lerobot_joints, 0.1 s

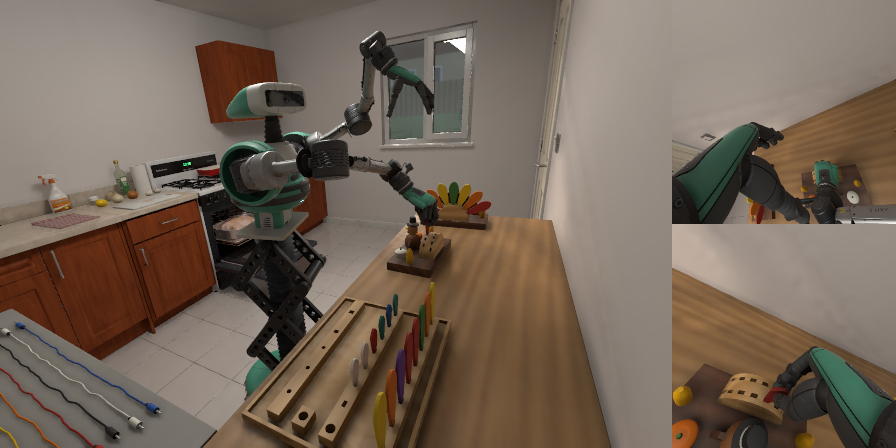R joints 103 22 -108 96 56 -74 111, 552 -12 1028, 12 15 -98, 91 -41 5, 0, tips 15 37 124, 23 51 126, 6 53 125, -10 43 56, -22 42 51. L joints 115 3 -57 66 61 -112 54, 491 -40 1393, 0 0 -100, -100 0 0, 96, tips 15 12 123, 21 -106 124, 4 -106 125, -13 -107 122, -28 -104 102. Torso joints 331. Base. Camera 512 -1071 1402, -25 91 -33, 97 23 -8
{"right_j1.pos": 103.0, "right_j2.pos": 21.8, "right_j3.pos": -108.2, "right_j4.pos": 96.5, "right_j5.pos": 55.8, "right_j6.pos": -74.4, "right_j7.pos": 111.3, "right_grip.pos": 0, "right_thumb_x.pos": 14.6, "right_thumb_y.pos": 36.8, "right_thumb_z.pos": 123.9, "right_index_x.pos": 23.1, "right_index_y.pos": 51.3, "right_index_z.pos": 125.6, "right_middle_x.pos": 6.4, "right_middle_y.pos": 53.2, "right_middle_z.pos": 124.9, "right_ring_x.pos": -9.7, "right_ring_y.pos": 43.2, "right_ring_z.pos": 55.6, "right_little_x.pos": -22.0, "right_little_y.pos": 41.7, "right_little_z.pos": 50.9, "left_j1.pos": 114.7, "left_j2.pos": 2.5, "left_j3.pos": -56.6, "left_j4.pos": 66.3, "left_j5.pos": 61.5, "left_j6.pos": -111.9, "left_j7.pos": 53.8, "left_grip.pos": 100, "left_thumb_x.pos": 15.1, "left_thumb_y.pos": 12.0, "left_thumb_z.pos": 123.1, "left_index_x.pos": 21.1, "left_index_y.pos": -105.7, "left_index_z.pos": 124.2, "left_middle_x.pos": 4.0, "left_middle_y.pos": -106.2, "left_middle_z.pos": 125.3, "left_ring_x.pos": -12.5, "left_ring_y.pos": -106.9, "left_ring_z.pos": 121.6, "left_little_x.pos": -28.1, "left_little_y.pos": -104.4, "left_little_z.pos": 102.2, "t1.pos": 330.5, "forward.pos": 0.0, "left.pos": 0.0, "turn_left.pos": 0.0}

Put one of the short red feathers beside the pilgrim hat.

{"right_j1.pos": 102.4, "right_j2.pos": 21.6, "right_j3.pos": -108.4, "right_j4.pos": 96.2, "right_j5.pos": 55.2, "right_j6.pos": -74.2, "right_j7.pos": 111.7, "right_grip.pos": 0, "right_thumb_x.pos": 18.0, "right_thumb_y.pos": 61.4, "right_thumb_z.pos": 113.3, "right_index_x.pos": 19.9, "right_index_y.pos": 37.5, "right_index_z.pos": 119.5, "right_middle_x.pos": 5.5, "right_middle_y.pos": 43.9, "right_middle_z.pos": 120.4, "right_ring_x.pos": -9.8, "right_ring_y.pos": 43.5, "right_ring_z.pos": 55.5, "right_little_x.pos": -21.7, "right_little_y.pos": 41.7, "right_little_z.pos": 50.9, "left_j1.pos": 114.7, "left_j2.pos": 2.5, "left_j3.pos": -56.6, "left_j4.pos": 66.3, "left_j5.pos": 61.5, "left_j6.pos": -111.9, "left_j7.pos": 53.8, "left_grip.pos": 100, "left_thumb_x.pos": 15.1, "left_thumb_y.pos": 12.0, "left_thumb_z.pos": 123.1, "left_index_x.pos": 21.1, "left_index_y.pos": -105.7, "left_index_z.pos": 124.2, "left_middle_x.pos": 4.0, "left_middle_y.pos": -106.2, "left_middle_z.pos": 125.3, "left_ring_x.pos": -12.5, "left_ring_y.pos": -106.9, "left_ring_z.pos": 121.6, "left_little_x.pos": -28.1, "left_little_y.pos": -104.4, "left_little_z.pos": 102.2, "t1.pos": 330.5, "forward.pos": 0.1, "left.pos": 0.1, "turn_left.pos": 0.0}
